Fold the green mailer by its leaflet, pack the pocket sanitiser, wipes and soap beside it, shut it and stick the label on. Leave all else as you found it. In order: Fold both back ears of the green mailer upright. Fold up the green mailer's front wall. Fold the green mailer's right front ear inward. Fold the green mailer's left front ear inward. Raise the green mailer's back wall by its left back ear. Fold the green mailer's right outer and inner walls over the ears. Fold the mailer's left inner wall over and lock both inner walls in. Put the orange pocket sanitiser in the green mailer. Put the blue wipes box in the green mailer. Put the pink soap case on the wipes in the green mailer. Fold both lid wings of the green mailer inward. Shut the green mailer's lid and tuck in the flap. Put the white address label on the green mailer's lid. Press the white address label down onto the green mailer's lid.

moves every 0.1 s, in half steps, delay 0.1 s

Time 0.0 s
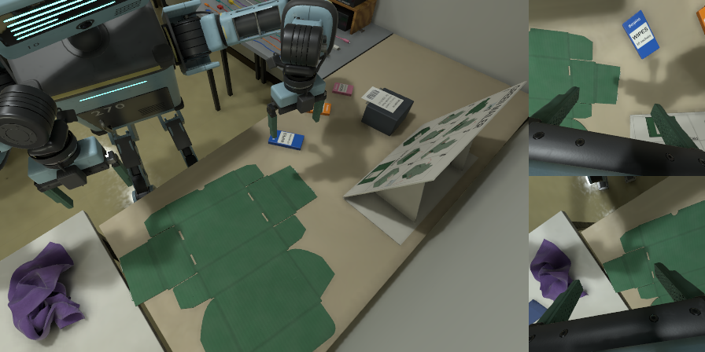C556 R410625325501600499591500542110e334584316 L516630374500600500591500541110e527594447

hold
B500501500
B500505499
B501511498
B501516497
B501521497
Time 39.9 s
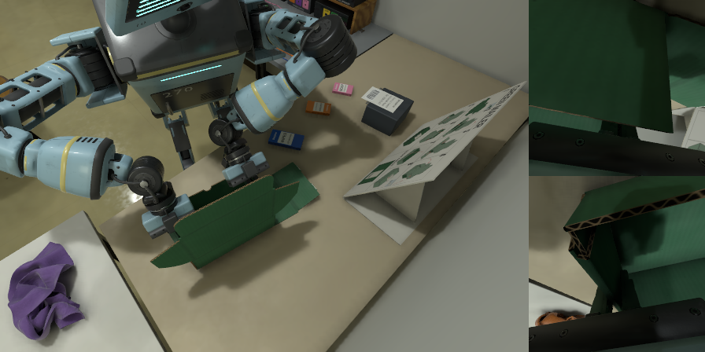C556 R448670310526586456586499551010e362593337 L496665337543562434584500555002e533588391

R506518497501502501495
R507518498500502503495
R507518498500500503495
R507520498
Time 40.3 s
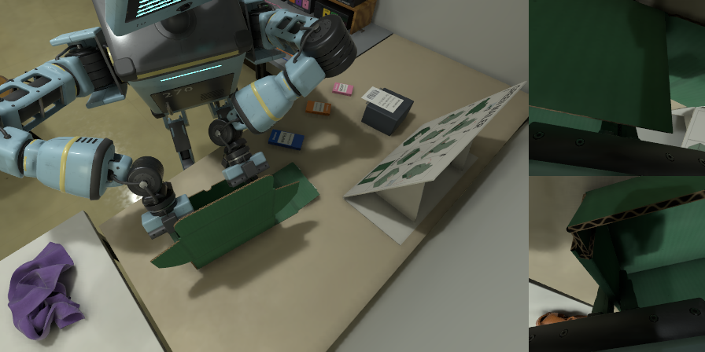C556 R448670310526586456586499551009e362593337 L496665337543562434584500555002e533588391

R507530498
R507540498 L500510497503502503520
R507550498e520520491
R506558500503502503510e522518491 L500510497
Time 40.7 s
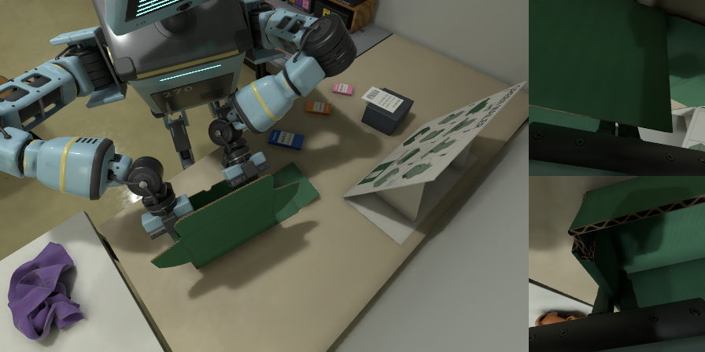C556 R448671310527585455586500551009e363593337 L496666337542562434584500554020e533588391

R506556500506502503505e520522491
R504550499
R501540496
R500544494 L501500499503498503500
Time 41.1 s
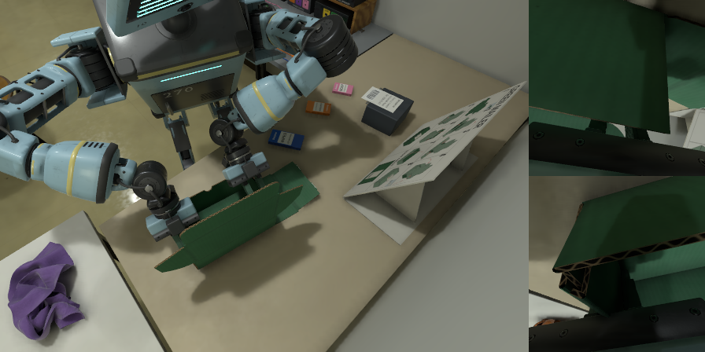C556 R449675311526587458586499551015e364594336 L496666337542563434584500554022e533588391

R500544494 L502464510516500510500e520466525
R501540493 L505428524529502519500e555454553
R501528493 L539436540536502523500e596482576
R501516493 L576468554537504525478e612502594
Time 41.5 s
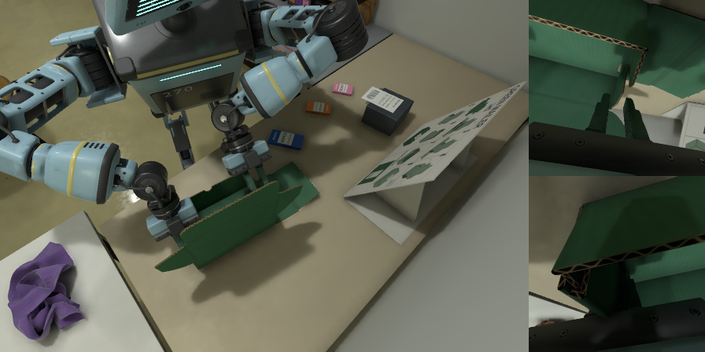C556 R448675311525588459586499551014e365594336 L499655344532578447585501553022e545583401

R501514493 L594488558534504525500e607508606
L594496561534502525500e598532606
R501516493496502499497 L593520556536502523500e584554595
R501516493496502499496 L593542551536504523500
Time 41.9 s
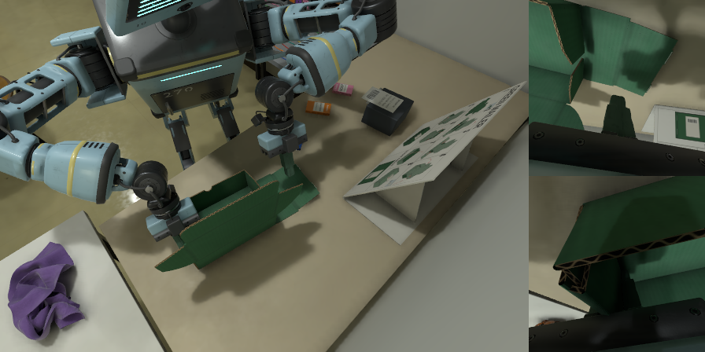C556 R449674311525587458586499551012e365594336 L521657359513595472586504551000e567589423

R501516493496500499490 L590554548534504522500
L580560544530502521500
R500518494496502501504 L541578520516502518500
L500586497503502514500e507536498
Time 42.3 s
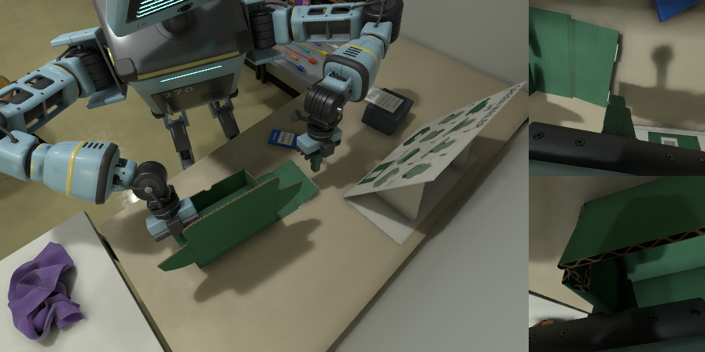C556 R449674311525587459586500552013e365594336 L533672366497599488586509550000e575601435

L480554486495500511500
L477512483489500514500
L477488483486500520500
L467484479485502527500
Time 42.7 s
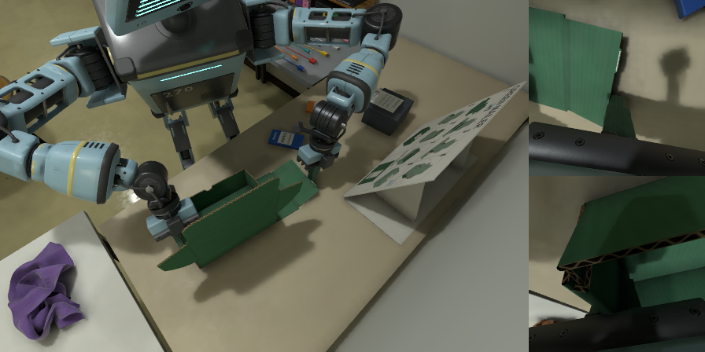C556 R449674310525587458586500552013e365594336 L530675364487598482585520549000e576604437

L456490474484504529500
L447498471485504527500
L440506470488504524500
R506518500497502500500 L446508470490504519500
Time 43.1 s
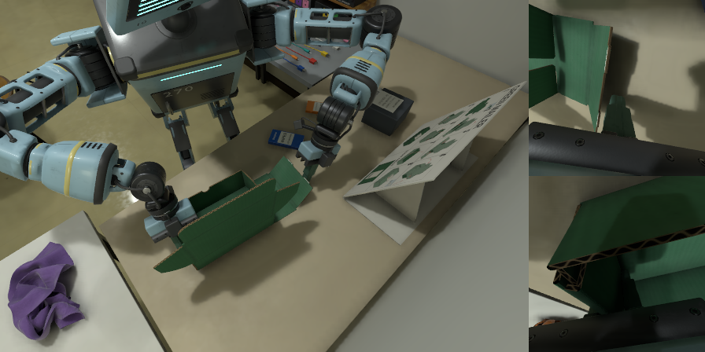C556 R448674310526587458586500551015e364594336 L521671358468590470579543544000e577608439

R504518499 L457494478e494498477
L459482480e490482468
L457468481506502497500e485474461
R504518499 L450452477504502496500e477468452
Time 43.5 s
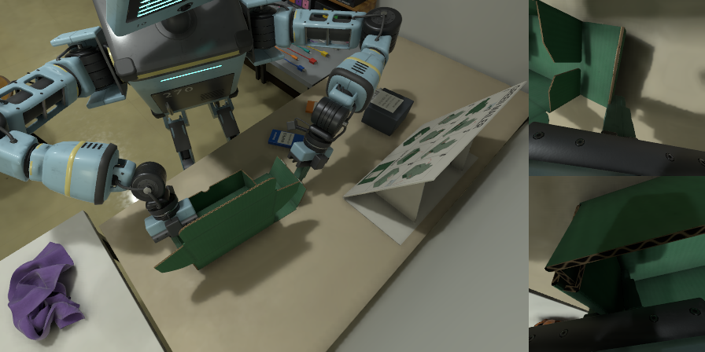C556 R448674310526587458586499552015e364594336 L515666355467590470579543544000e575605434

L446452470506500494500e471466441
L444452468507500490540e461460431
R501518499 L439456466510500484540e446452420
L437462464511500477540e432444415
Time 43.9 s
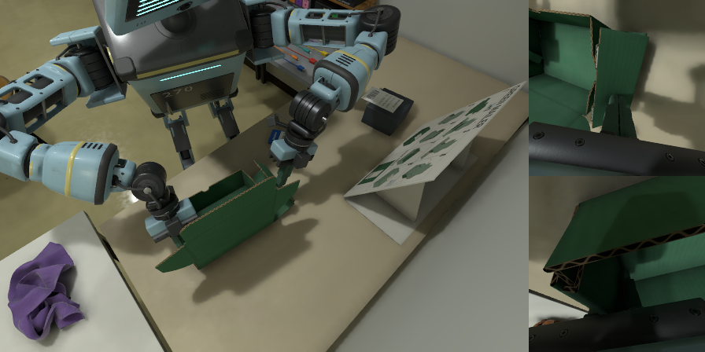C556 R449674310526587458586499552015e364594336 L503655348475593475582534546014e567596419

L447480471512498473540
L460490475514498474537
L476502485514500477500
L489506492511500483512
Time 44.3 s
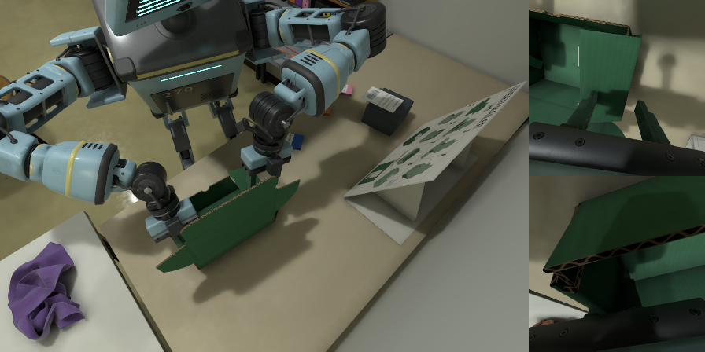C556 R449674310526587458586499552015e364594336 L494652343494599484586513549066e552588404

L497506497506500491500
hold
hold
hold
hold
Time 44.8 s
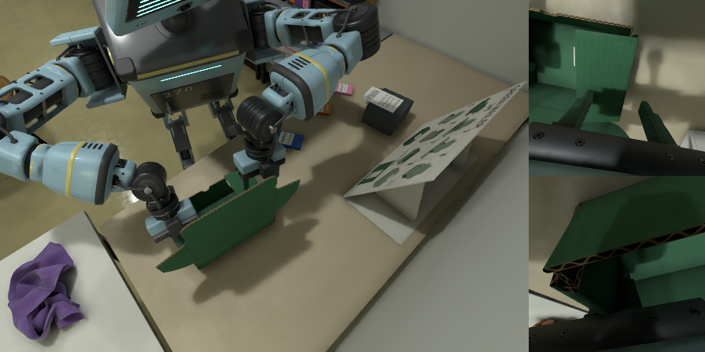C556 R449674310526587458586499552015e364594336 L494653343497599486587509549070e550587402

L501504496
L501506496
hold
hold
hold
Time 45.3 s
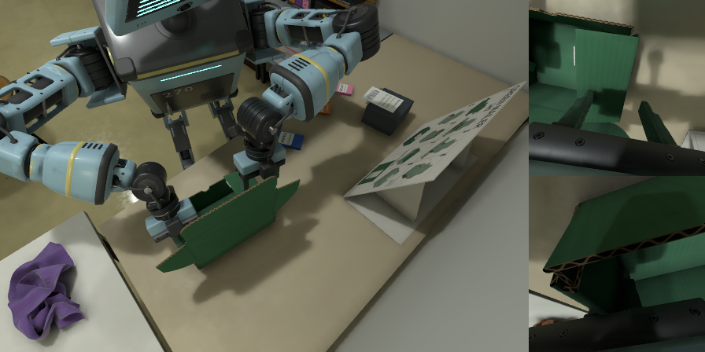C556 R449674310526587458586499552015e364594336 L494653342497599486587509549070e550588402

R497512497
R496506496497502500492
R496506496497502500492
R497506494496502501492
hold
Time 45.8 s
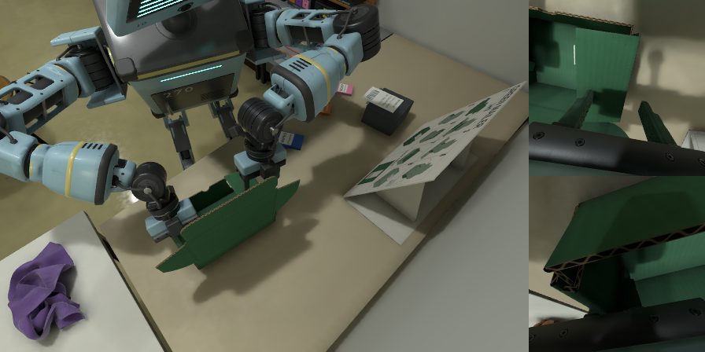C556 R448674310526587458586499552015e364594336 L494653342497599487587509549070e550588402

hold
hold
R496506496497502500500
R499508496496504501495
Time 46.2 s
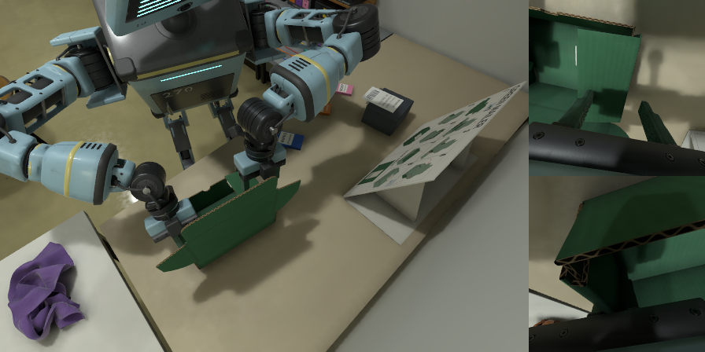C556 R448674310526587459585499552009e364594336 L494653342497599486587509549070e550588402

R499508496497504500495
R499508496497504500495 L500502500501500499500
hold
hold
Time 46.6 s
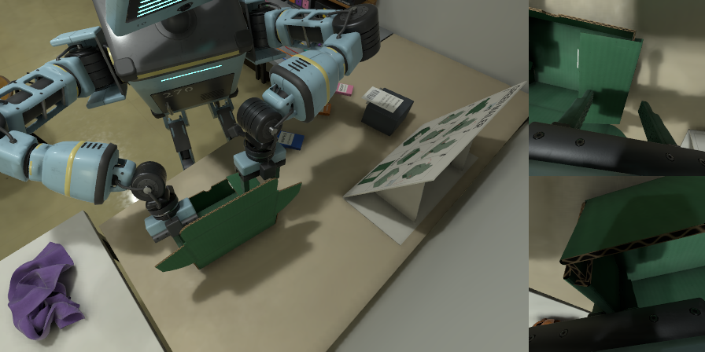C556 R448674310526587458585500552008e364594336 L494653342498599487586509549070e549588402

L500502500500500500500
R499514496
R500526497
R500536497
R500544497 L501502499
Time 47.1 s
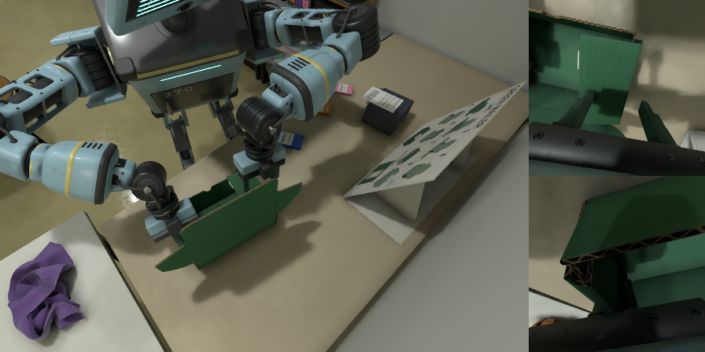C556 R448674310526587458585500552008e364594336 L494653343498599486586509550070e549588402

R500548497
hold
R499548499500504500510
R499548499500504500505
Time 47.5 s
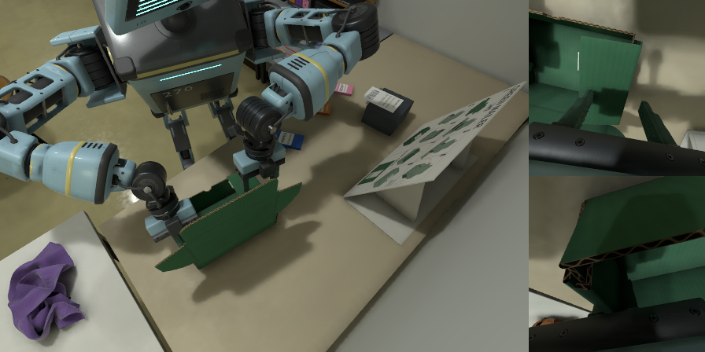C556 R448675310526587458586499552014e364595336 L494653343498599486586509549070e550588402

hold
hold
hold
hold
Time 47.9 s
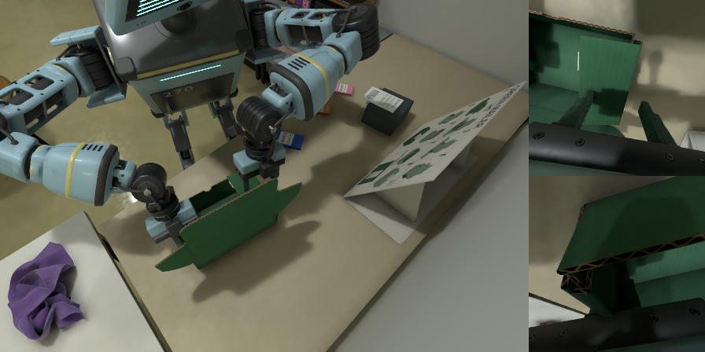C556 R448675310526588460586498552013e364595336 L494653343498599487587509549070e550588402

R498532493
R498518493
R498512493
R500512494
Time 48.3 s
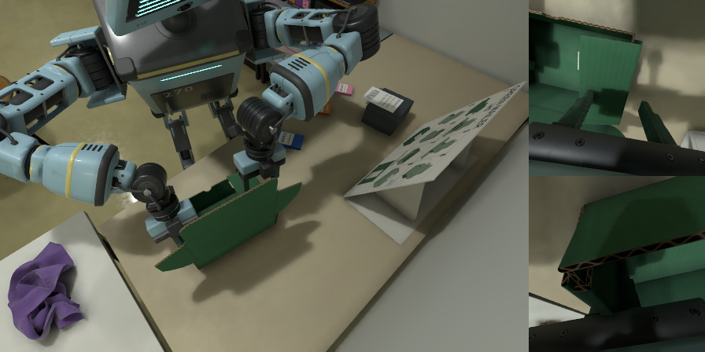C556 R448675310526588459586499551013e364595336 L494653343498599487587509549070e550588402

hold
R500514494494502500500
hold
hold
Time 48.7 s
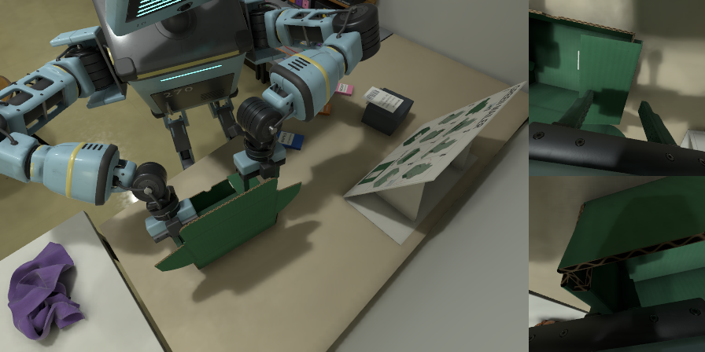C556 R448675310526587458586499551013e364595336 L494653343498599487587509549070e550588402

hold
hold
hold
R500528497e510512496
R500540497e511518494
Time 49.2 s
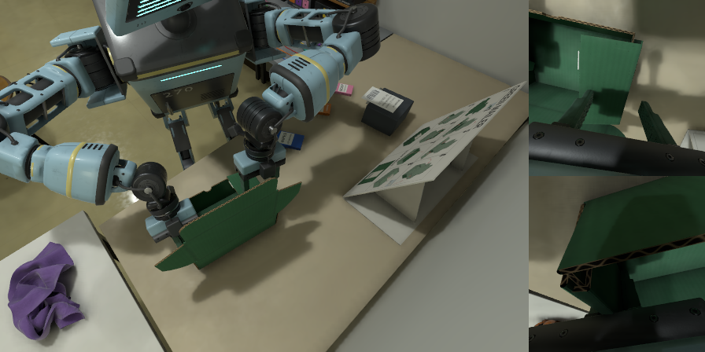C556 R448675310526587458586499551013e364595336 L494653343498599487587509549070e550587402

R500542497e511518494
Re508520494
R499540496
hold
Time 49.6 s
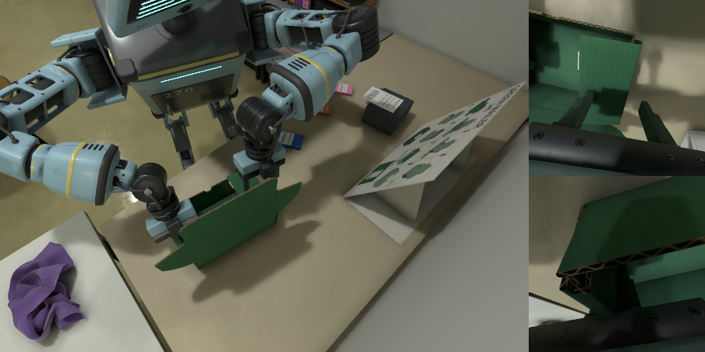C556 R448675310526588460586499551013e364595336 L494653343498599486586509550070e550588402

hold
hold
hold
hold
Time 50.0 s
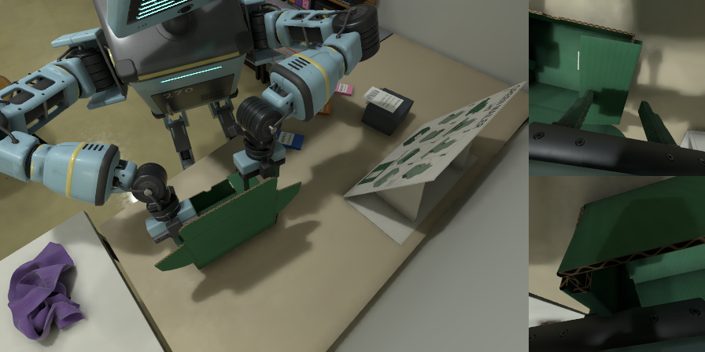C556 R448675310525588460586499551013e365595336 L494653343498599486586509550070e550588402

hold
R500514494
R501494496
R503490494
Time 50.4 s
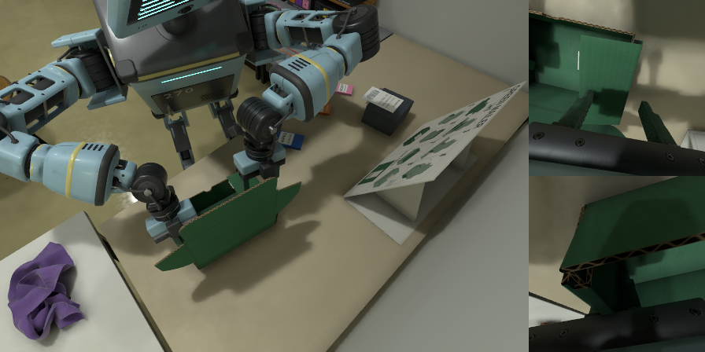C556 R449674310525588459586499551013e364594336 L494654342498599487587509549070e550588402

hold
hold
hold
hold
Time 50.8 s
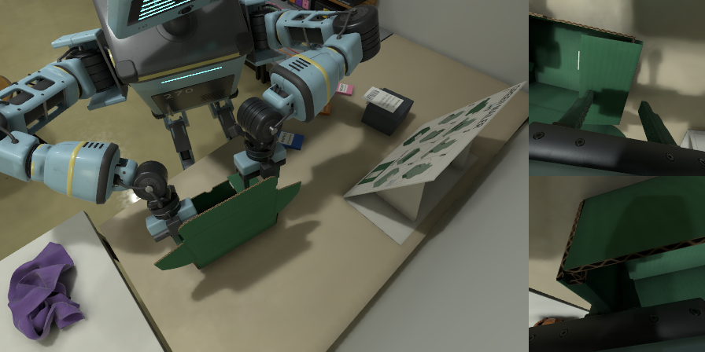C556 R449674310525587457586500551013e364594336 L494653342498599487587509549070e550588402

hold
R499500499
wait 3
R499512499e504500499 L496522496489496500496e503498500
R499520499e506504497 L493542493477494498485e504498501
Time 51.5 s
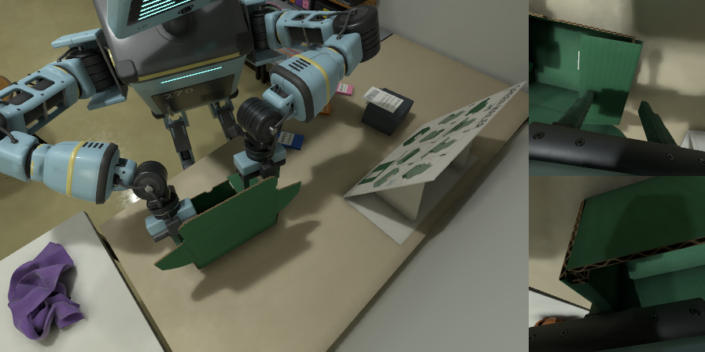C556 R448674310525587457586500551013e364594336 L494655342498599483586510550068e550588402

R500520500 L494546492477496492500e499504496
L498546490480498486491e487504487
L507540487481498479500e480498483
L513538487483498475489
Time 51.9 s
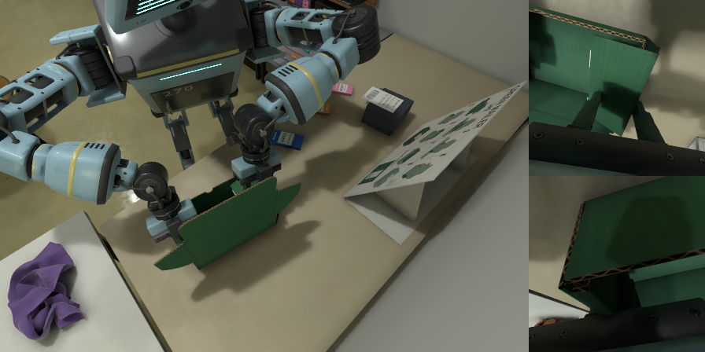C556 R449675310525587458586500551013e365594336 L493663340505595469586512550046e548588400

L521544490488496472500
L524550490492494473490
L517530494490496482485
L518524501493498490474
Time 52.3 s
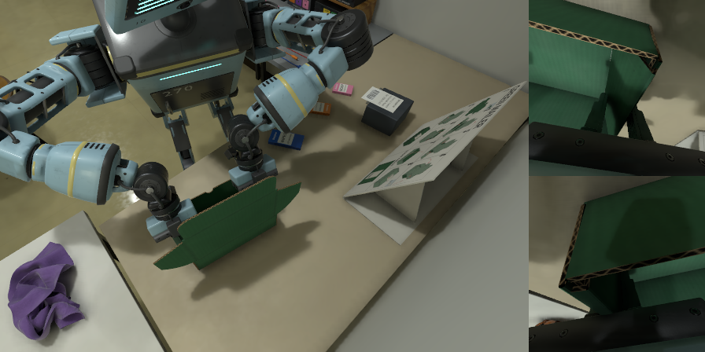C556 R448675310525587458586500550013e365594336 L496670338523588460586501552022e542589396

hold
hold
hold
L506510497500500500500
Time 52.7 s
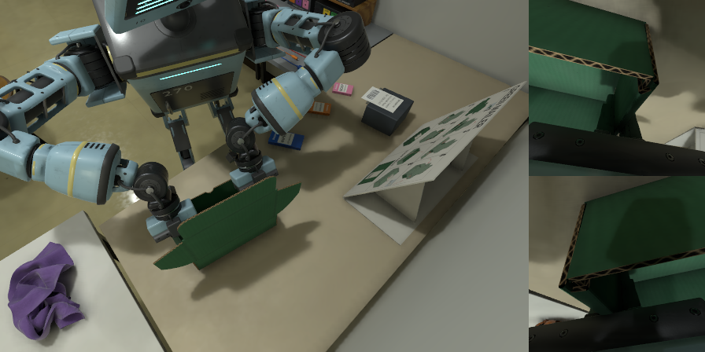C556 R448675310525587458586500550013e365594336 L497671339526587458586500552009e542589396

hold
hold
hold
hold
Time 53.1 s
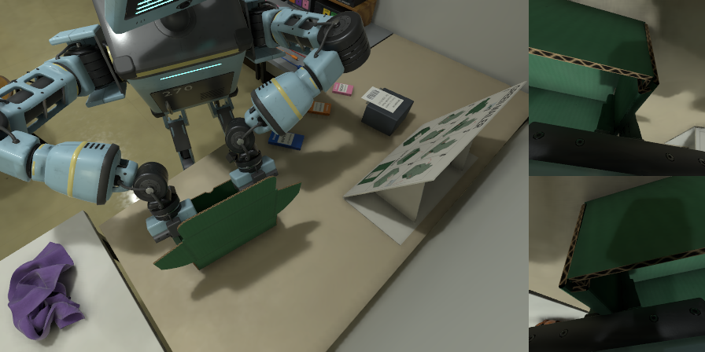C556 R448675310525587458586500550013e365594336 L497671339526587458586499552008e542589395

hold
L506522497
L506534497
L506544497
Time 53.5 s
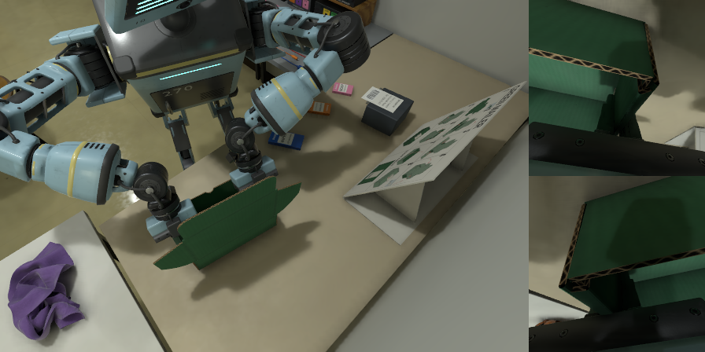C556 R448675310525587458586500550013e365594336 L497671339527587458586499552009e542590395

L506556497
L507562498e498528490
L506556500
R501504496500500500500 L501502496501500499500
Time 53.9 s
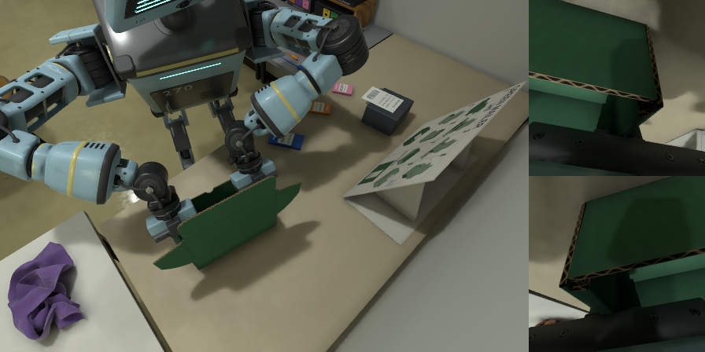C556 R448675310525587458586500550013e365594336 L497673339527586456586499552009e541590395

hold
hold
hold
hold
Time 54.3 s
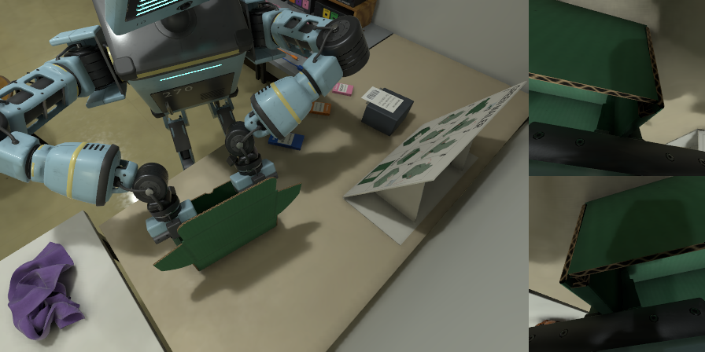C556 R449675309524588458586500550013e365594336 L497673338527586457586499552009e541591394

L501512499
L500524500
R500506500500500500500 L500532500
L500538500499500499510
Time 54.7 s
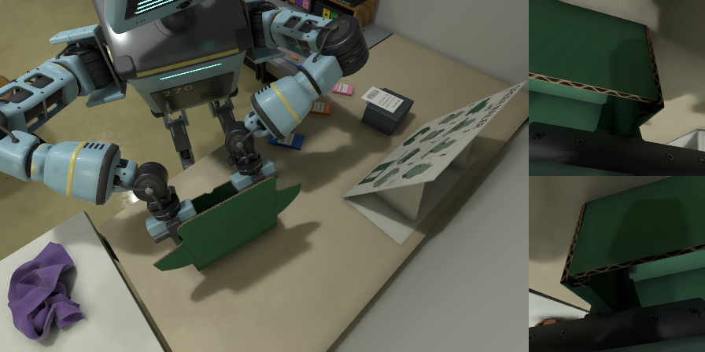C556 R448674310525587458586500550013e365594336 L497673338527586457586499552009e541591394

L501538499499500499506
L503534500
L504536499
L504538499
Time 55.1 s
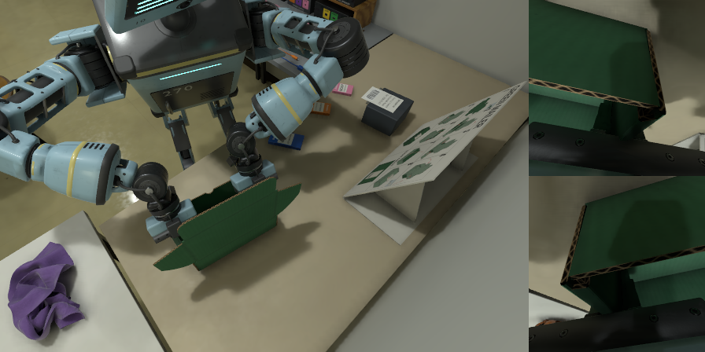C556 R448674310524588458586500550013e365594336 L497674338525587458586500551015e542592395

hold
L504534499
L506514497
L506496497
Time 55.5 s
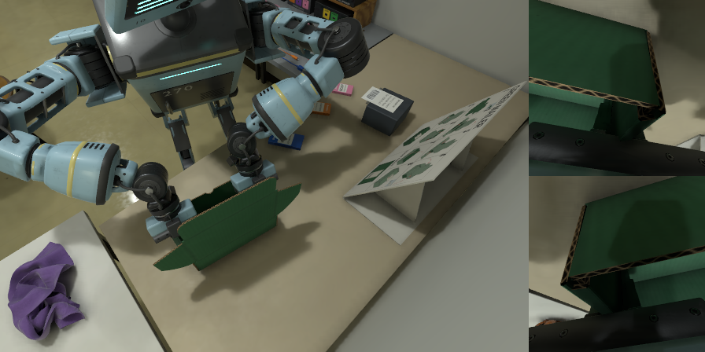C556 R448675310524588458586500550013e365594336 L497674338525588459586500551015e542592395

L506492497
hold
hold
hold
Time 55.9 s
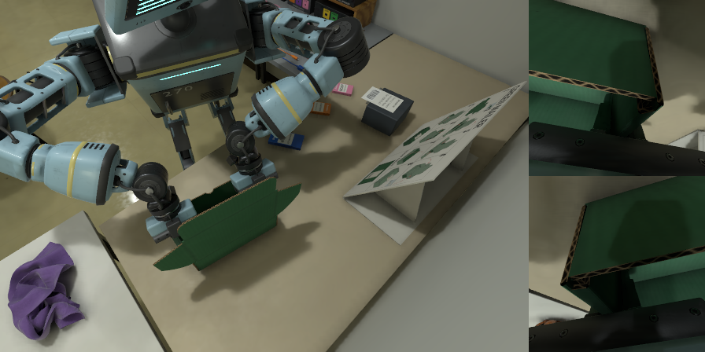C556 R448675310524587458586500550013e365594336 L497673338527586457586499551015e542591395

L501502499499500499494
hold
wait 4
L501510499
L501522499
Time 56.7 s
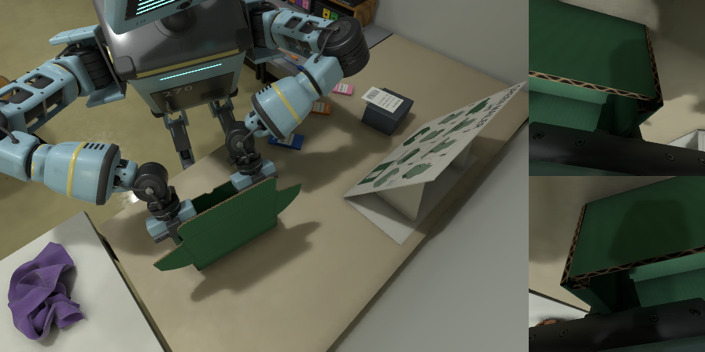C556 R448674310524587458586500550013e365594336 L497673338527586457586499551009e542591395

L501532499499500499497
L500542500499500499507e491518489
L500544500499500499500
L503544500
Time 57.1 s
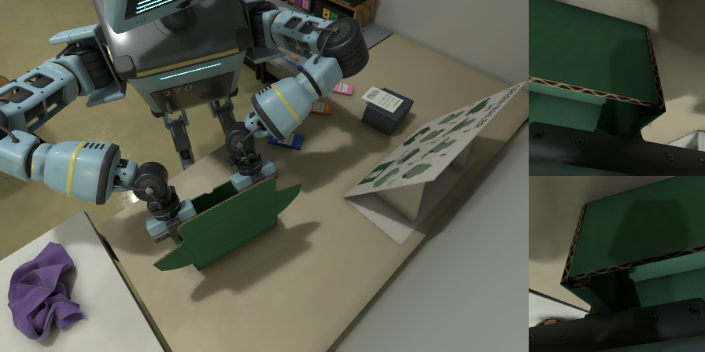C556 R448674310525587458586500550013e365594336 L497674338527586457586499552010e541592394

hold
hold
L503538497496500496510
L503538497496500496504
